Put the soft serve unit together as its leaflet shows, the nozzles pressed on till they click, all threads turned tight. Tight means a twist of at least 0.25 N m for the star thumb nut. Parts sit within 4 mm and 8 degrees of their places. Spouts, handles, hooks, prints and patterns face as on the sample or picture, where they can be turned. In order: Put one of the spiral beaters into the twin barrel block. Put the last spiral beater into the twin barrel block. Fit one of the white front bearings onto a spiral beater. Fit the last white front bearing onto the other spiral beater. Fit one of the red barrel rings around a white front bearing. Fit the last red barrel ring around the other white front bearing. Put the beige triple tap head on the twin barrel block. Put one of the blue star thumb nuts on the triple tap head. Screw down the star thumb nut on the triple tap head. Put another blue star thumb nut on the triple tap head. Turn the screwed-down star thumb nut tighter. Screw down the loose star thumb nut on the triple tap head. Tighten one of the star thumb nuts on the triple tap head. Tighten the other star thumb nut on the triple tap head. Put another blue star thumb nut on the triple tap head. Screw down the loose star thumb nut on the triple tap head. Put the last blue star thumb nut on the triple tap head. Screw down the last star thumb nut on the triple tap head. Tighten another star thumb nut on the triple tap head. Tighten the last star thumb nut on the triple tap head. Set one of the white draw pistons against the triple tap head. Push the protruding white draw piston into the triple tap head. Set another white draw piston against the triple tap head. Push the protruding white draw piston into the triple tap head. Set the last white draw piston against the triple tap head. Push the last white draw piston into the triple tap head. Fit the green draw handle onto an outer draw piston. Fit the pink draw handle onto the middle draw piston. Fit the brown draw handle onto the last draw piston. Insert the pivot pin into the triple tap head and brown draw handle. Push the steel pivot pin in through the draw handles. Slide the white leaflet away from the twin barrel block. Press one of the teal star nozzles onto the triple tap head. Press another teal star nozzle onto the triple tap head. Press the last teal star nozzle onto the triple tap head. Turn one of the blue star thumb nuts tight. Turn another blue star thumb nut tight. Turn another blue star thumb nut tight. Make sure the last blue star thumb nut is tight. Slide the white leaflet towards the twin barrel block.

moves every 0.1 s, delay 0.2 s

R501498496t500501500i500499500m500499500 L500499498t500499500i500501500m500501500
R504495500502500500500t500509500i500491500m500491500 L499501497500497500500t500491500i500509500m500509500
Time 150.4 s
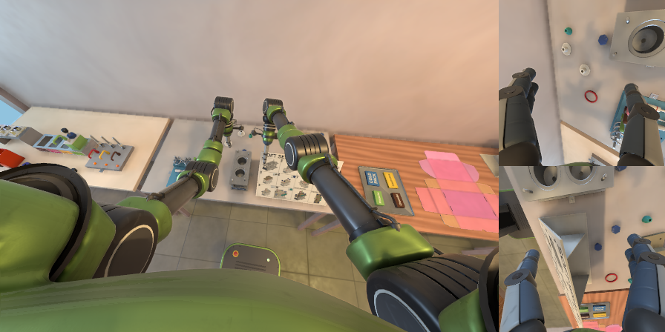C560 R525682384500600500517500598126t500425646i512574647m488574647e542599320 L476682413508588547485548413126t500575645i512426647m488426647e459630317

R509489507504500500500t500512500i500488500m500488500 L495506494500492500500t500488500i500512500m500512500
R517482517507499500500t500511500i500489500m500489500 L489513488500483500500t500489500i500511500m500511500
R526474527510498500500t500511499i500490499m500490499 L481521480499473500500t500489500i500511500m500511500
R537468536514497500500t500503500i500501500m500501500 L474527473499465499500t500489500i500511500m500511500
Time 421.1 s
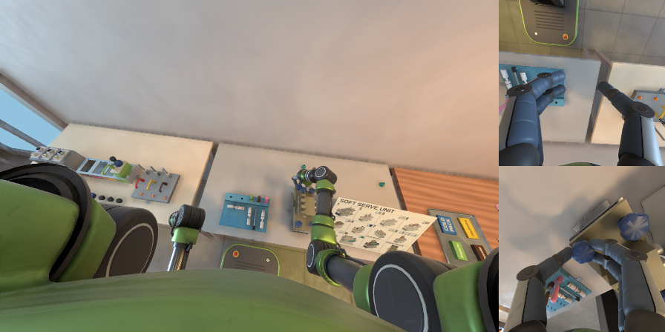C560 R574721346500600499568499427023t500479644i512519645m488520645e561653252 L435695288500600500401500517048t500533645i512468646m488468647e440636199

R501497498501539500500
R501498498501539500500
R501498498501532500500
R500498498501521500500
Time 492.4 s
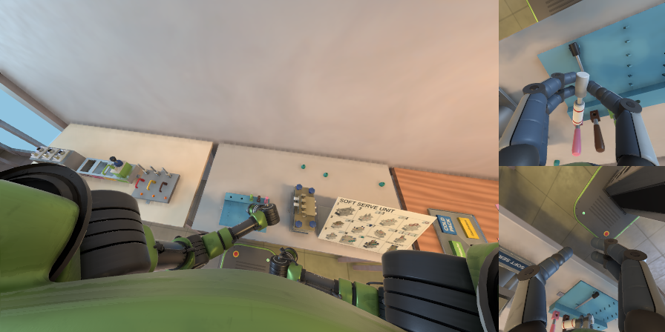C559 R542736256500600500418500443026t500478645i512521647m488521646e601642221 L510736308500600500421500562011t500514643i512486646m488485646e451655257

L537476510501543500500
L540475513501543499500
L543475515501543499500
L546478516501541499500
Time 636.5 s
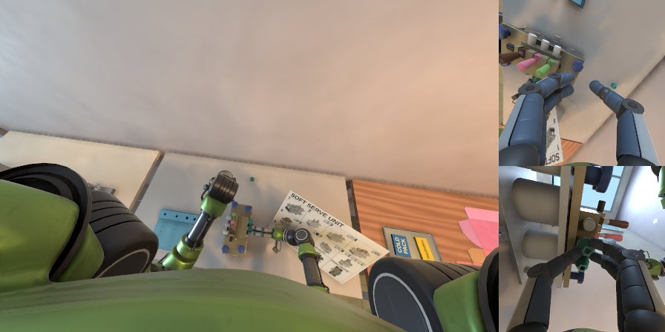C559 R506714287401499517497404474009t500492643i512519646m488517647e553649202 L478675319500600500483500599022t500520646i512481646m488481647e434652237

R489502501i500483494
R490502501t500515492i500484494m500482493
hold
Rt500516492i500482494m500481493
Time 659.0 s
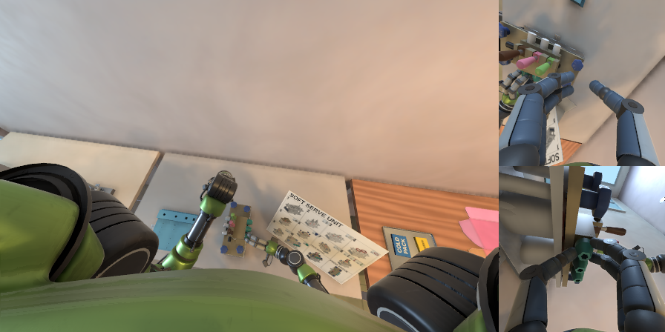C559 R498713279408494539495404473015t500485642i512520646m488516644e573642193 L476675319500600500483500599022t500520646i512481646m488481647e431652236

hold
hold
hold
hold
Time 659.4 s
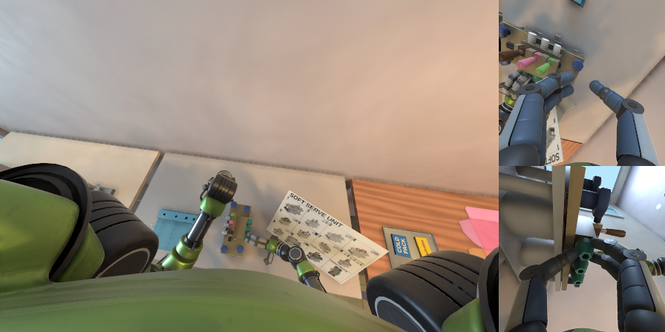C559 R498713279406495534496404473015t500486641i512520646m488516644e566643192 L476675319500600500483500599022t500520646i512481646m488481647e432652236

R489498503
R493499502
R496500501
R500500500t500512497i500485496m500489498
Rt500504499i500495499m500496499
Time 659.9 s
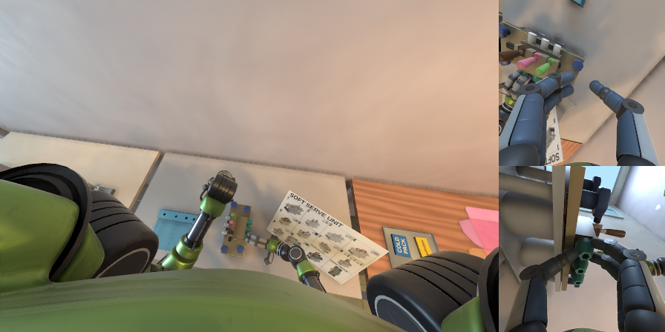C559 R499713279406495534496404473015t500486641i512520646m488516644e565643192 L476675319500600500483500599022t500520646i512481646m488481647e432652236

Rt500499500i500501500m500501500
Rt500498499i500502499m500502499
Rt500497500i500503500m500503500
Rt500496500i500503500m500503500
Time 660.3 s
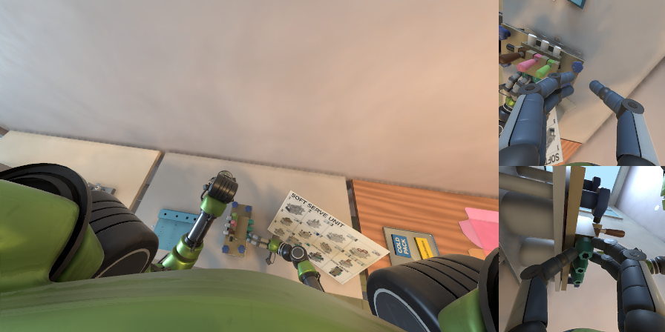C559 R502713279406494533496404472017t500485642i512522647m488517645e564643191 L478675319500600500483500599022t500520646i512481646m488481647e434652237

Rm500503500
Rt500496500m500503500
Rm500501500
hold
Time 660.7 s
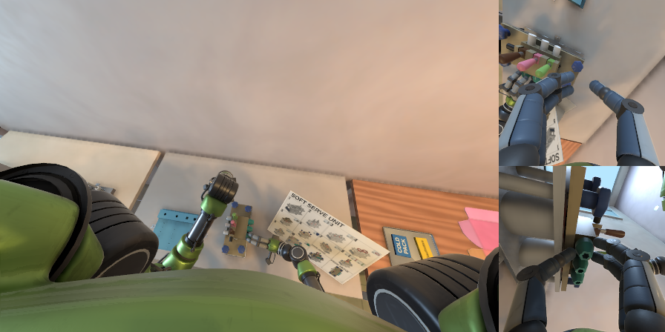C559 R501713279406494533496404472024t500482641i512525647m488521644e564643192 L478675319500600500483500599022t500520646i512481646m488481647e434652237

Rt500498501
R500500500
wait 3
R508500499 L496502496500497500500t500508500i500492500m500492500
R516500497500499499500 L490505490500492500500t500510500i500490500m500490500
R521498495499498496500t500499501i500501500m500502501 L481511480500484500500
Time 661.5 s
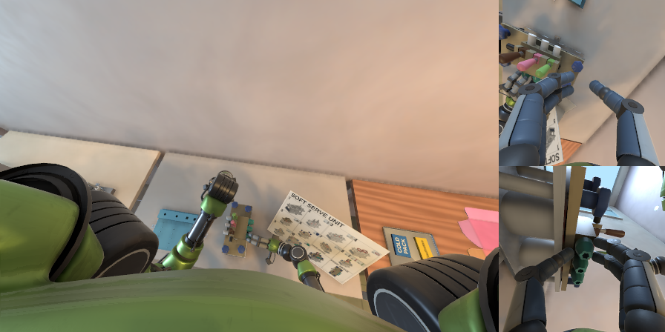C559 R501713279406494533496404472026t500480642i512525647m488521644e564643192 L478675319500600500483500599022t500520646i512481646m488481647e434652237

R521494492499497491500t500496502m500504501 L471518471500477500500
R516484482499493481500t500495503m500504502 L463524461500470500500
R511474472498490473500t500495502m500504501 L458526456500466500500
R507471469499489471500 L463522460500469500500
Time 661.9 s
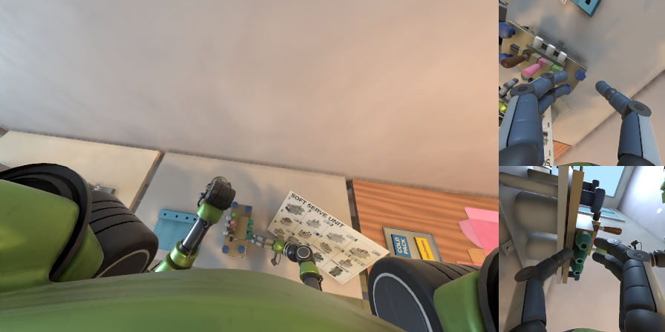C559 R508712277405500531491404473030t500478643i512526647m488523645e552642189 L472679313500600500466500594041t500530646i512471646m488472647e430650231

R504472472500491474500t500498501 L470517467500474501500
R503476476501492478500t500498501 L476514474500479501500
R501478479501493481500 L479513477499482501500
R501480480502493482500 L480512479499483500500
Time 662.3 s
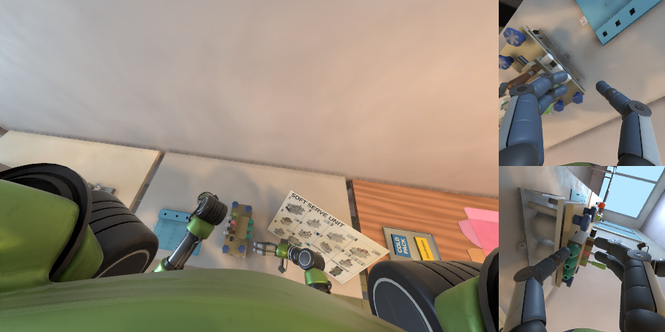C559 R510705268406529520466410472036t500473645i512526647m488526646e556634177 L460686301500600501437500578042t500530646i512471646m488471647e422643220

R500482481502493483500 L482512481499485500500
R501484482503493484500 L483511482500486500500
R501485483503494484500 L484511482500486500500
R501486483503494484500 L484511483500486500500
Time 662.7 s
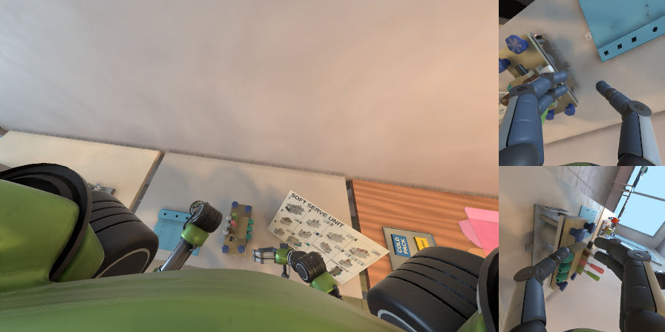C559 R510699261413548512451419468037t500472646i512526647m488526646e586628177 L453690294500600500424500565042t500530646i512471646m488471647e418639213

R501488484504495485500 L484511484500487500500
R501490486504495486500 L486510486500488501500
R500493490503496489500 L489508489500491501500
R499495494502498494500
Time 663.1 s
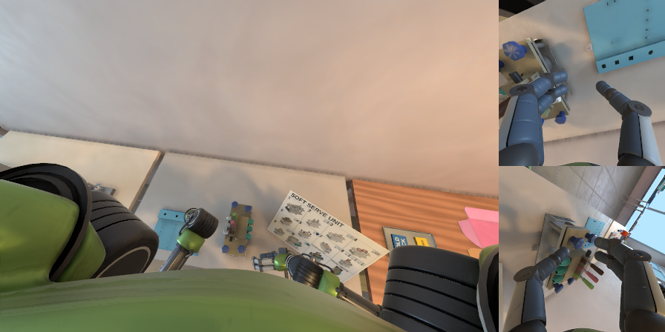C559 R511695255422562508440430462037t500472646i512526647m488526646e614626201 L448694289500600500415500552042t500530646i512471646m488471647e416635208

R499498497
hold
hold
hold
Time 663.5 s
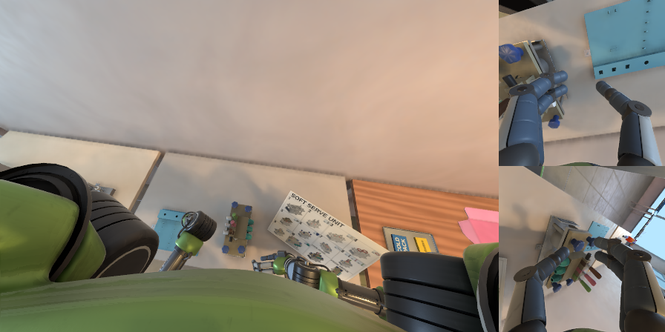C559 R511694252427567508436435459037t500472646i512526647m488526646e622626218 L446695286500600500412499547042t500530646i512471646m488471647e416634205

B498498500
B492491501
B481480502
L502499497500500500500 B473471503
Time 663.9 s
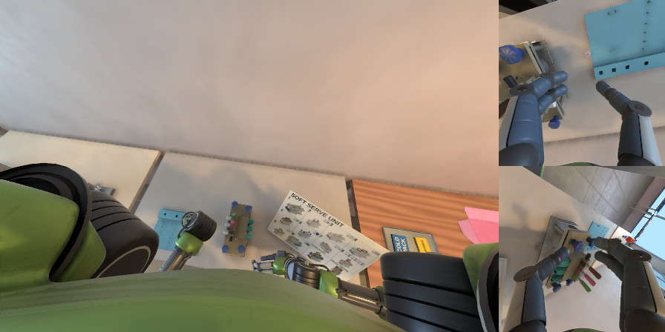C560 R511694252427568508436435459037t500472646i512526647m488526646e622626218 L446695286500600500412499547042t500530646i512471646m488471647e416634205

B470468504
B474472503
B484483502
hold
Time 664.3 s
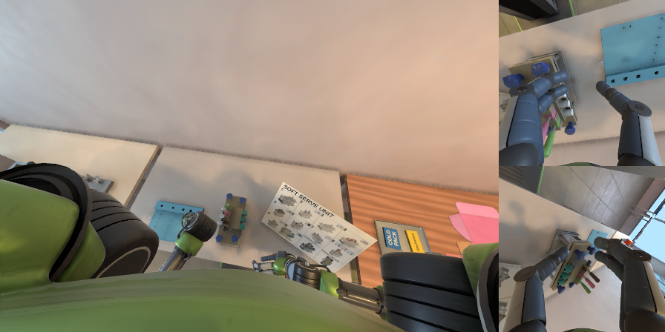C559 R511694252427567508436435458037t500472646i512526647m488526646e621626221 L446695286500600500412499547042t500530646i512471646m488471647e414634208

hold
hold
hold
hold
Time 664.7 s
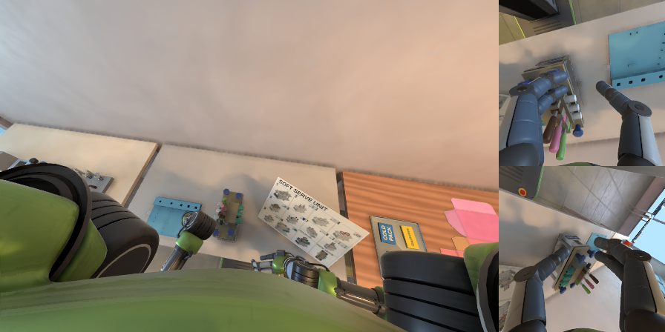C559 R510694253427567508436435459037t500472646i512526647m488526646e620627218 L446696287500600500412500547042t500530646i512471646m488471647e417634205

hold
L503498496
hold
hold
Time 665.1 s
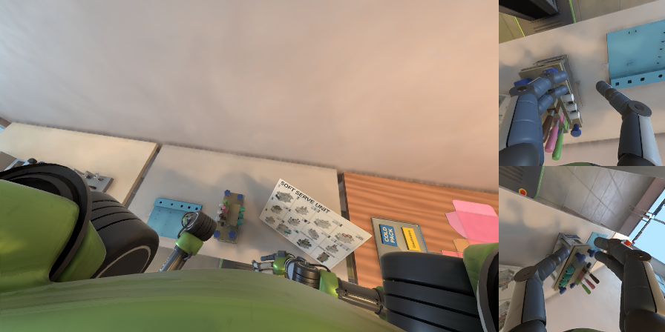C559 R511694253427567508436435458037t500472646i512526647m488526646e621627219 L446695286500600500412500547042t500530646i512471646m488471647e416634206

hold
hold
hold
hold
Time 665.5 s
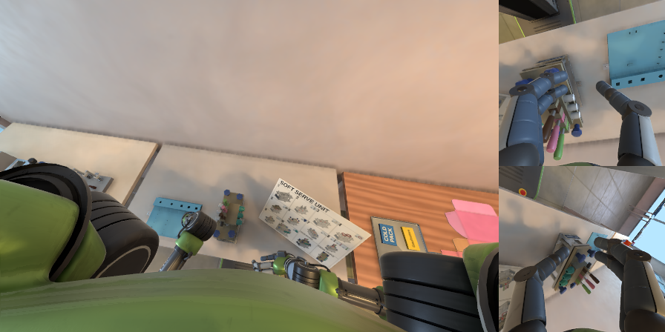C559 R511694252427567508436435459037t500472646i512526647m488526646e622626218 L446695286500600500412500547042t500530646i512471646m488471647e416634205

L507503497
L515507496
L528514493
L538520490
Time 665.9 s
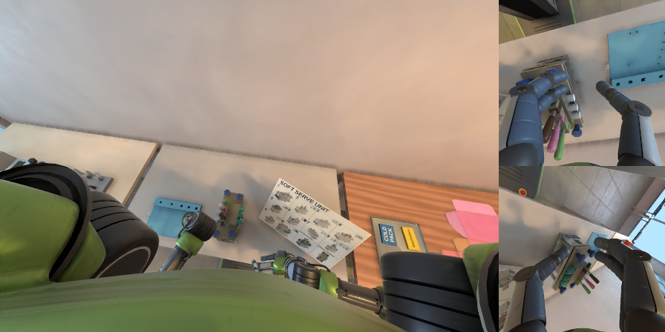C559 R511694253427567508436435458037t500472646i512526647m488526646e621627219 L447696286500600500412500547042t500530646i512471646m488471647e415634206

L538524490
L531525492
L519524495499501499500
L510522497
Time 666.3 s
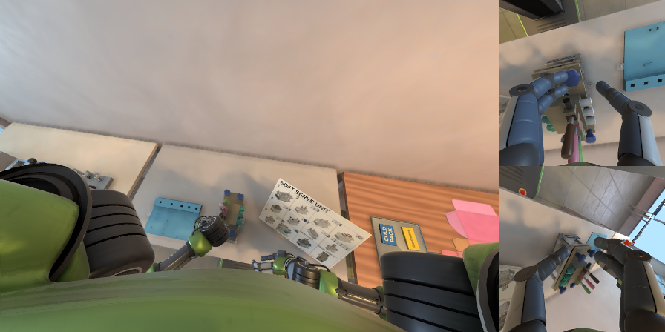C559 R511694252427567508436435459037t500472646i512526647m488526646e622627218 L458702283499600501412499547042t500530646i512471646m488471647e405638222

L503516498
L501509499500500500500
hold
hold
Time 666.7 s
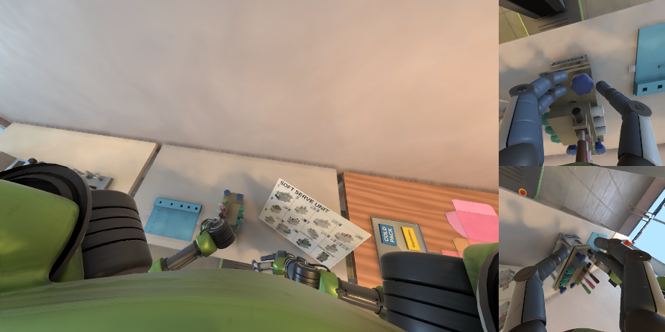C559 R511694252427567508436435459037t500472646i512526647m488526646e621627218 L461708282500600500412500548042t500530646i512471646m488471647e404640229

hold
Lt500496500i500503500m500503500
Lt500488500i500511500m500512500
Lt500487500i500512500
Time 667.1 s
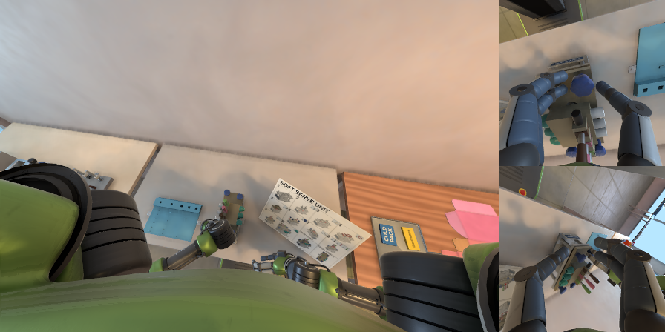C559 R511694252427567508436435459037t500472646i512526647m488526646e622627218 L462709282500600500412500547042t500530646i512471646m488471647e405640229

Lt500494500i500511500m500511500
Lt500500499i500505500m500502500
Lt500491497i500503499m500505498
Lt500478491i500512495m500515494
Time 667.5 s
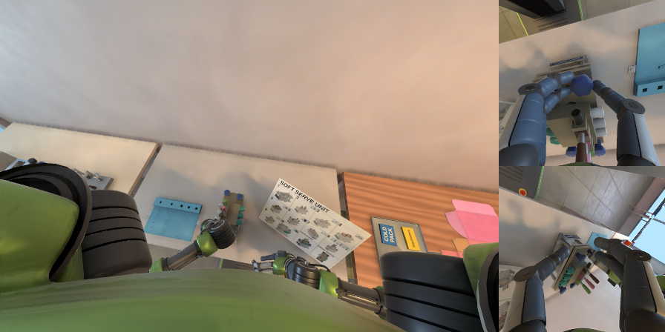C559 R511694252427567508436435459037t500472646i512526647m488526646e622627218 L462709282500600500412500547027t500524646i512481647m488480647e405640229

Lt500466484i500521491m500524490
L500500500500502500500t500464480i500525488m500527488
L500499499500511500500t500465481
L501499499500522500500
L501499499500531500500t500466482
L501499499500536500500
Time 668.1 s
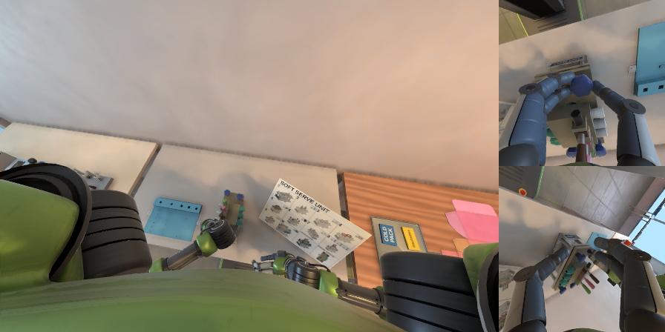C559 R511694252427567508436435459037t500472646i512526647m488526646e622627218 L462709282500600500413500550023t500521645i512481646m488481646e404640229

L501499499501538500500
L501499499501538500500
L501499499501538500500
L501499499500539500500
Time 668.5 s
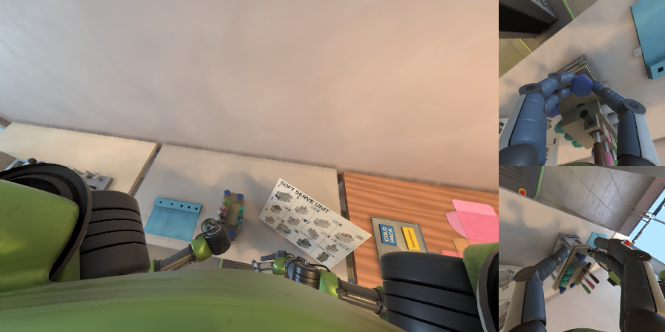C559 R511694252427567508436435459037t500472646i512526647m488526646e622627218 L462709282500600500436500577023t500521645i512482646m488481646e398636229

L501499499500539500500
L501499499500539500500
L500499499500539500500
L500499498501538500500
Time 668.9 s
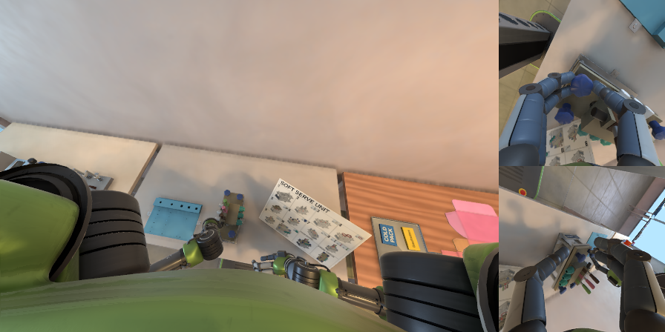C559 R511694252427567508436435459037t500472646i512526647m488526646e622627218 L462709282500600500472500596023t500521645i512482646m488481646e393632227

L500498499501529499500
hold
hold
hold
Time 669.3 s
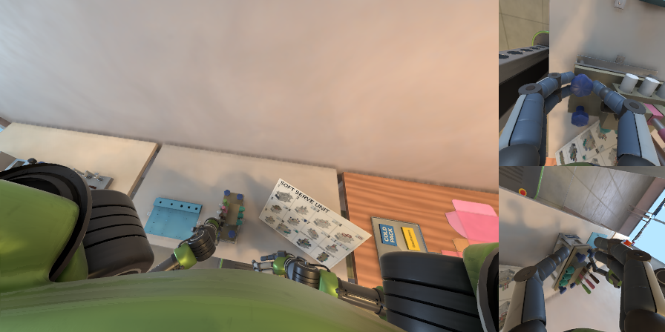C559 R511694252427567508436435459037t500472646i512526647m488526646e622626218 L462709282499600499511501599023t500521645i512481646m488481646e395627214

hold
hold
Lt500480492i500515494m500515494
Lt500498500i500502500m500502500
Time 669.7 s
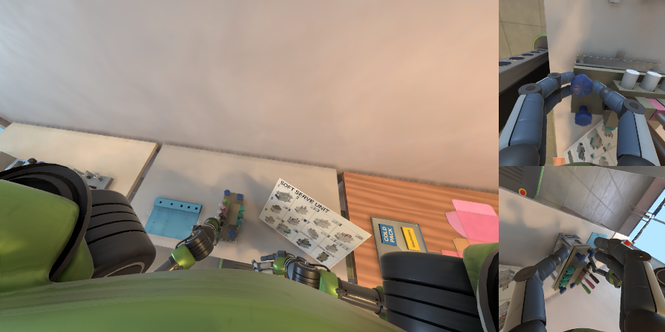C559 R511694252427567508436435459037t500472646i512526647m488526646e622627218 L462709282500600499517500599023t500521645i512481646m488481646e398626210

L500497499t500501500i500499500m500499500
L500497499t500502500i500498500m500497500
Lt500503499i500497499m500496499
Lt500506500i500492500m500492500
Lt500507500m500492500
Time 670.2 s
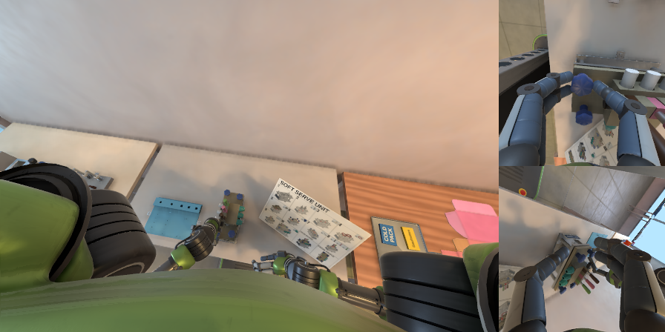C559 R511694252427567508436435459037t500472646i512526647m488526646e622627218 L462709282500600500517500598029t500525646i512479647m488479647e397626210

Lm500494500
Lt500503500i500497500
hold
L500500499500492500500
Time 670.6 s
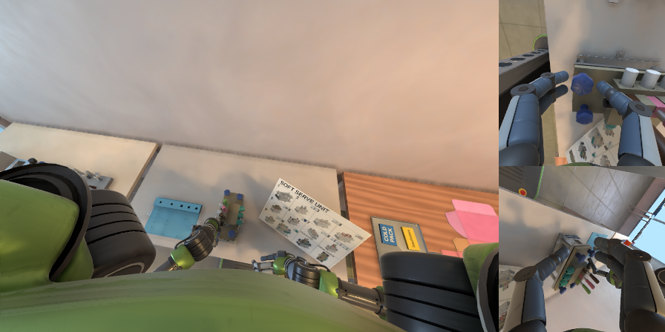C559 R511694252427567508436435459037t500472646i512526647m488526646e622627218 L462709282500600500518500598042t500531646i512472647m488471647e397626210

L500500499500478500500
L500500500500463500500t500499500
L500500502500453500500
L501499502501447500500
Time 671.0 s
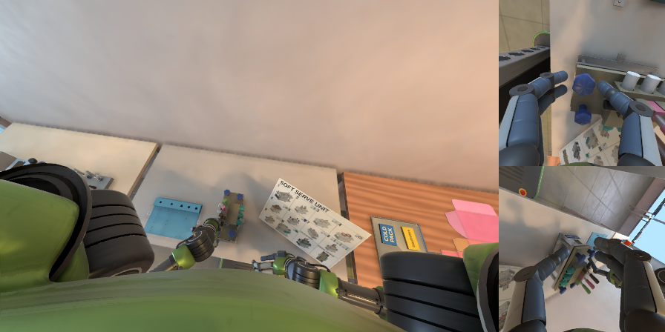C559 R511694253427567508436435458037t500472646i512526647m488526646e621627219 L461709282500600499506501600044t500532646i512471646m488471646e394626215

L501499501501444501500
L501499500500443501500
L500500500500443501500
L500500499499449501500
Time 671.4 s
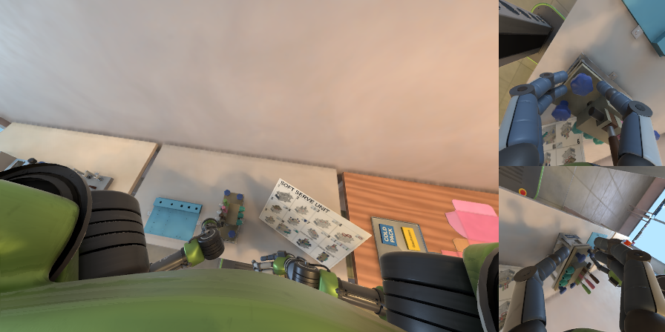C559 R511694252427567508436435459037t500472646i512526647m488526646e622627218 L462708282501600500450500587043t500531646i512471646m488471646e394633228

L500500500499464501500
hold
hold
L500500500500498500500
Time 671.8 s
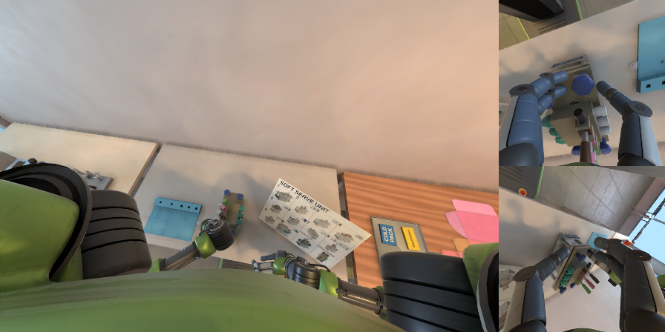C559 R511694252427567508436435459037t500472646i512526647m488526646e621627218 L462708282500600500414500551043t500531646i512471646m488471646e403639229

hold
hold
L500501500
L499502501t500496500i500504500m500504500
Lt500488500i500512500m500512500
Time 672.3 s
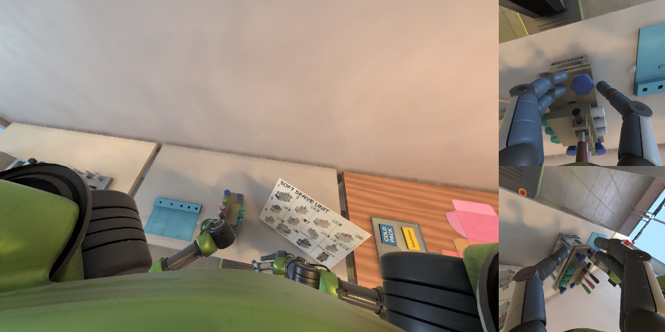C559 R511694252427567508436435459037t500472646i512526647m488526646e622627218 L462709282500600500412500547043t500531646i512471646m488471646e405640229

Lt500488500
L500500500t500492500i500507500m500508500
Lt500492497i500505498m500505498
Lt500479490i500515494m500514494
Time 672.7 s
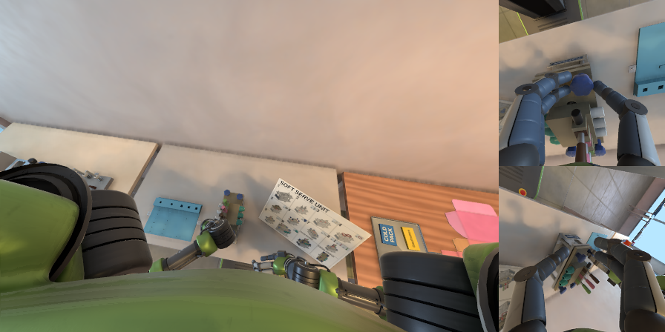C559 R511694252427567508436435459037t500472646i512526647m488526646e622627218 L461709282500600500412500548027t500523646i512479647m488479647e405640229

Lt500468482i500524489m500523489
Lm500523490
L501499499500502500500t500468483i500525489m500525490
L501499499500512500500
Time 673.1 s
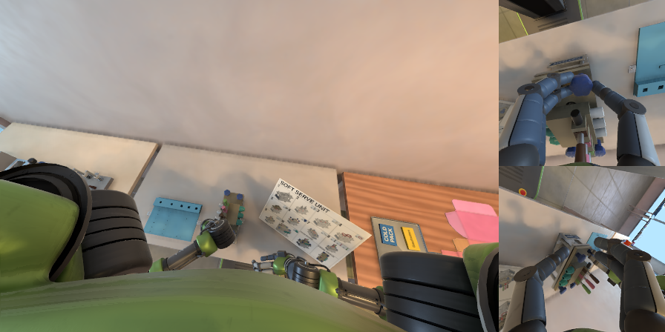C559 R511694252427567508436435459037t500472646i512526647m488526646e622627218 L461709282500600500412500548023t500521644i512480646m488480646e405640228

L501499499500523500500
L501499499500532500500
L500498499500536500500
L500499499501539500500
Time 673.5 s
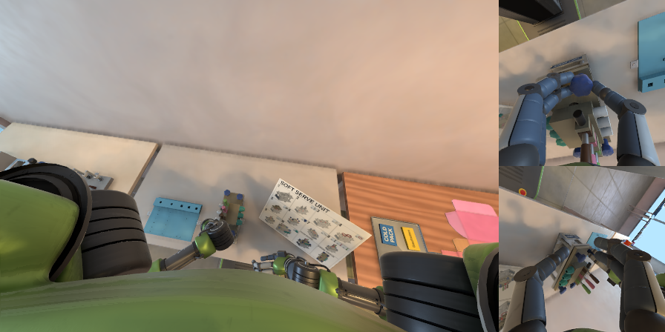C559 R511694252427567508436435459037t500472646i512526647m488526646e622627218 L462709282500600500419500559023t500520644i512481646m488481646e403639229

L500499499501538500500
L500498499501532500500
L500498499500525500500
L500498499500520500500
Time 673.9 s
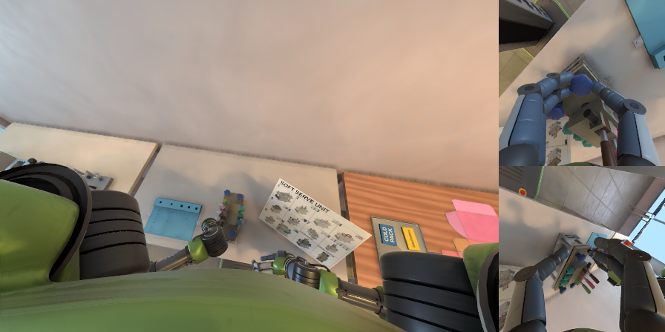C559 R511694252427567508436435459037t500472646i512526647m488526646e622627218 L462709282500600500448500585023t500520644i512480646m488481646e397635229

L500498499501517501500
L500500499500496500500
hold
hold
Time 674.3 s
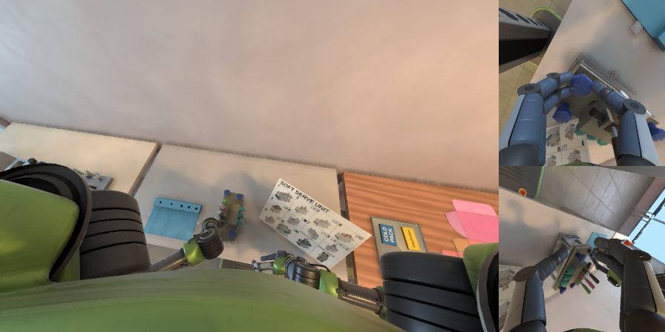C559 R511694252427567508436435459037t500472646i512526647m488526646e622627218 L462709282500600500464500593023t500520644i512480646m488481646e394632227

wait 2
L500499499t500483494i500513496m500513496
Lt500501500i500501500m500501500
L500498499t500502500i500499500m500499500
Lt500502500i500497500m500497500
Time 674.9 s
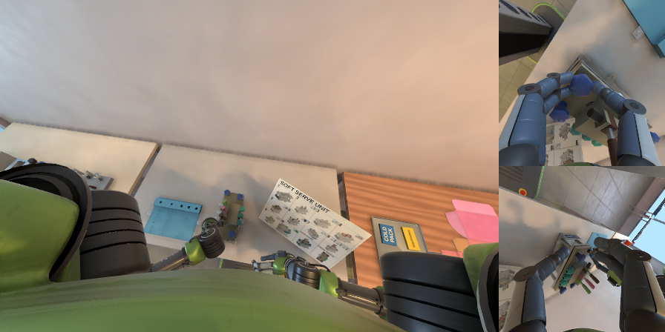C559 R511694252427567508436435459037t500472646i512526647m488526646e622627218 L462709282501600499456501590023t500521645i512480646m488481646e395633227

Lt500502500i500496500m500496500
Lt500505500i500493500m500492500
L500499500t500507500
Lt500505500i500495500
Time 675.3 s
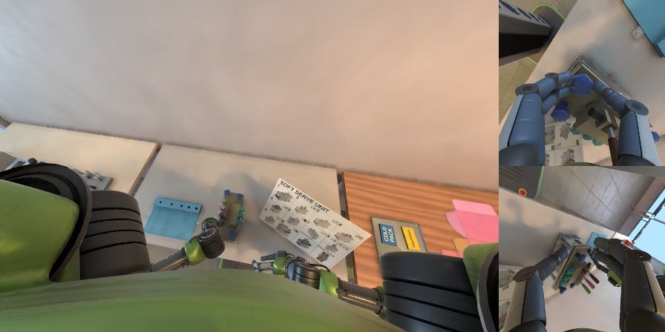C559 R511694252427567508436435459037t500472646i512526647m488526646e622627218 L461709282501600499457501590030t500525645i512477646m488477646e395633227

hold
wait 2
L500492500
L501484499
L504477495
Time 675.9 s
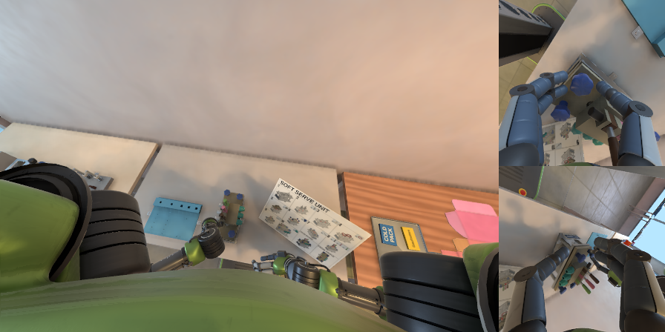C559 R511694252427567508436435459037t500472646i512526647m488526646e622627218 L462709282501600500457501590042t500530645i512471646m488471646e395633228

L510475491500499500500
L523477486500499501500
L535482484
L542494492500500501500
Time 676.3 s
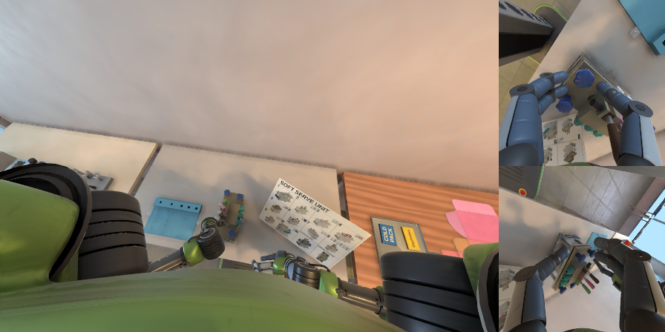C559 R511694252427567508436435458037t500472646i512526647m488526646e622627218 L463703281501600500457500590042t500530645i512471646m488471646e392633231

L541507503500501501500
L532517512
L521522515500500500500
L511523511
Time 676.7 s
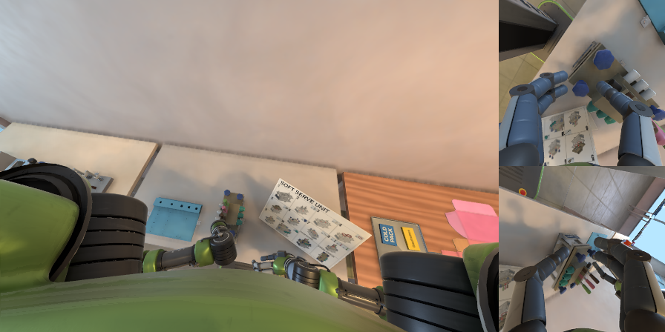C559 R511694252427568508436435459037t500472646i512526647m488526646e622627218 L474700278500600500456500590042t500530645i512471646m488471646e398640246

L504522506
L501516502
L499509501
hold
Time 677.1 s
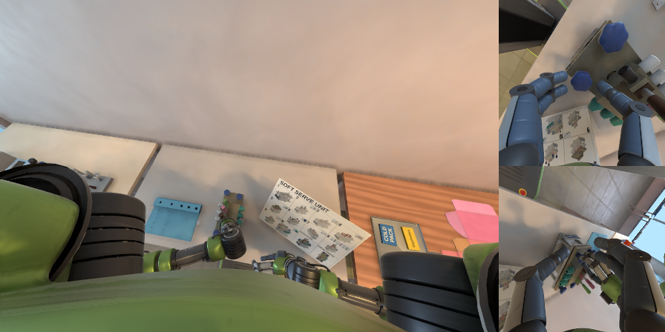C559 R511694252427567508436435458037t500472646i512526647m488526646e621627218 L480707282499600500456500590042t500530645i512471646m488471646e405644244

hold
hold
Lt500497500i500504500m500504500
Lt500489500i500511500m500512500
